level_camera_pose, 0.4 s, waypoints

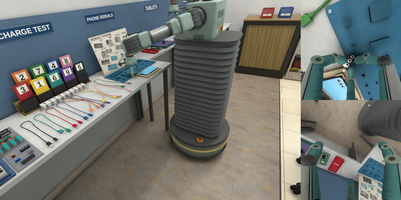R 193 227 1596, 0 100 0, -54 0 -84, 142, tips 0 -82 147, 71 41 147, -71 41 147. L -176 502 1150, 0 100 0, -93 0 36, 21, tips 0 18 132, 16 -9 132, -16 -9 132. Base. Camera 1310, -4 54 84, 100 8 0
R548557649500600500446500416142t500500500i500500500m500500500 L456625538500600500407500536021t500500500i500500500m500500500 B500500500

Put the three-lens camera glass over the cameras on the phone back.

L456621538500600500407500536004t500498500i496502498m503501499
